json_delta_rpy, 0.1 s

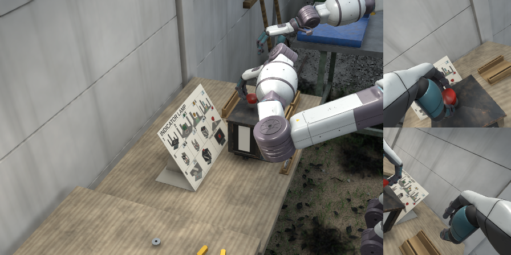R 691 -350 1097, 38 18 -91, 82 38 42, 25, tips 21 33 155, 33 86 157, 8 70 149. L 652 -29 1044, 5 -1 -100, -100 0 -5, 42, tips 21 -26 153, 34 -89 155, 9 -88 154. Base. Camera 170 1526 2029, 37 -73 -57, -91 -41 -6

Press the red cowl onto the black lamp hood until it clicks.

{"right": {"grip": 0.63, "thumb": {"thumb_x": 0.4, "thumb_y": -10.9, "thumb_z": -2.5}, "index": {"index_x": -3.8, "index_y": 10.5, "index_z": -3.1}, "middle": {"middle_x": 1.2, "middle_y": 4.4, "middle_z": -13.7}}, "left": {"grip": 0.23}}
